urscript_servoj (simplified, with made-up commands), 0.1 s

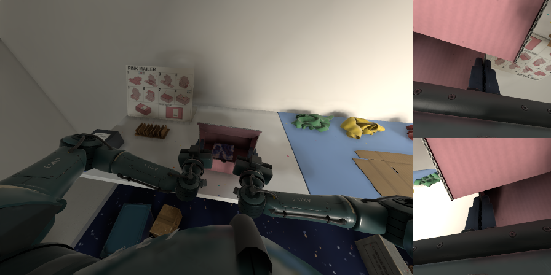R joints 58 27 -97 118 -26 -97 101, 488 -69 110, 99 -7 -16, 8 99 9, 2. L joints 63 38 -104 123 -25 -95 109, 490 130 112, 99 9 -14, -10 99 -11, 2. Torso joints 359. Base. Head 13 42. Camera 111 19 494, 72 17 -67, 23 -97 0
right: servoj([1.0100, 0.4781, -1.7012, 2.0624, -0.4548, -1.6968, 1.7713])
right: rq_move(250)
left: servoj([1.1052, 0.6603, -1.8073, 2.1528, -0.4407, -1.6568, 1.9014])
left: rq_move(250)
set_torso([0.359])
set_base([0.000, 0.000, 0.0000])
set_head([0.2281, 0.7336])

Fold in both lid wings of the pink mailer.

right: servoj([0.9924, 0.4683, -1.7221, 2.0354, -0.5126, -1.7050, 1.7943])
right: rq_move(253)
left: servoj([1.0806, 0.6586, -1.8297, 2.1312, -0.5226, -1.6534, 1.9418])
left: rq_move(253)
